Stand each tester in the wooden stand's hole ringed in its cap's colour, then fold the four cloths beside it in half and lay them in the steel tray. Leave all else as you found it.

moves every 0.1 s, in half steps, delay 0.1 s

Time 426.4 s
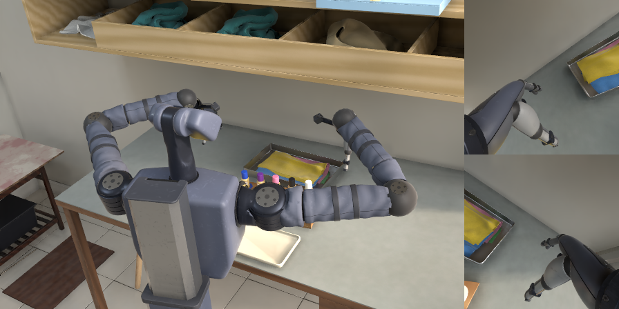C531 R578736615499600499562501578096t515488623i524604625m506606625r490540566l479539559e585708521 L454736683501600502457502410096t515512623i524394624m507393626r490459566l478461560e365695637

R521494439500508500500 L429492482497490501500e443498470
R516494448500506500500 L438494486499490502500e453496473
R516496459500504500500 L450496489499492502500
R512498468498504499500 L463496490497494501500
R507498479 L475498493
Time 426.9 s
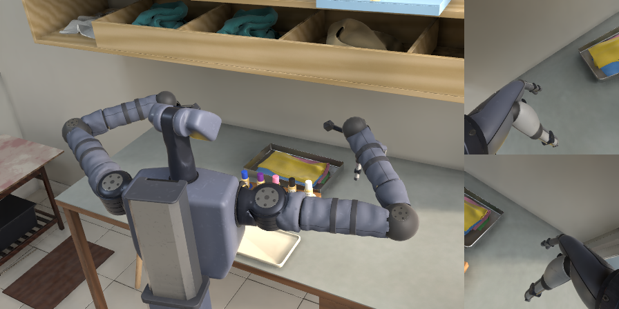C531 R584734599500600500567500574096t515488623i524604625m506606625r490540566l479539559e582714506 L436734678500600501466501406096t515512623i524394624m507393626r490459566l478461560e350695630

R506498487500502500500 L486500496500498500500
L494500499
hold
hold
hold
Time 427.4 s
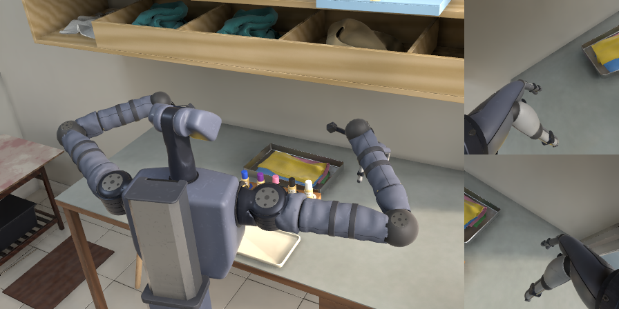C531 R585734596500600500568500573096t515488623i524604625m506606625r490540566l479539559e581715504 L432734677500600500468500405096t515512623i524394624m507393626r490459566l478461560e347696628

hold
hold
hold
hold
hold
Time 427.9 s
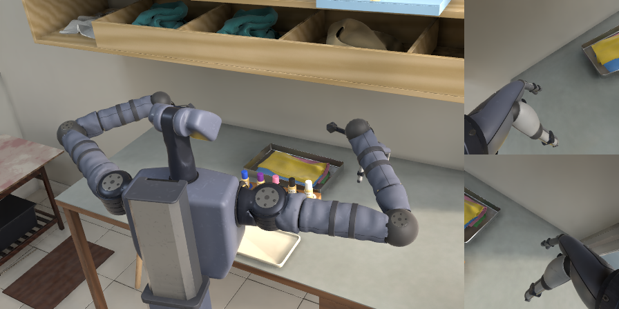C531 R585734596500600500568500573096t515488623i524604625m506606625r490540566l479539559e581715504 L432734677500600500468500405096t515512623i524394624m507393626r490459566l478461560e348696628

hold
